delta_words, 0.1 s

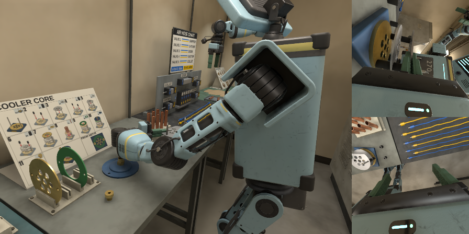R 225 88 1239, 0 100 0, 46 0 89, 110. L -22 388 901, 89 0 46, 0 -100 0, 4. Base. Camera 493, 3 32 95, 100 -9 0

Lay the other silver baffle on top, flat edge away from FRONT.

R right 0 L right 0 tipaway 0 open 30 B500500500
